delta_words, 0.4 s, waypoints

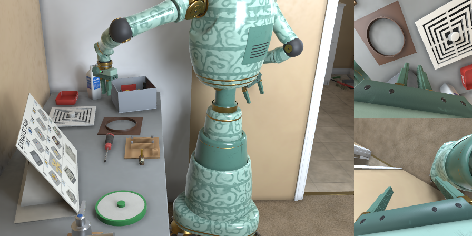R 440 780 2027, 35 94 -7, -70 21 -68, 110. L -319 668 1757, -1 100 1, -84 -1 54, 21. Base. Camera 1579, 1 41 91, 100 -2 0

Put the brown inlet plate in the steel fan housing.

R right 0 L right 26 down 26 near 45 cw 9 B500500500
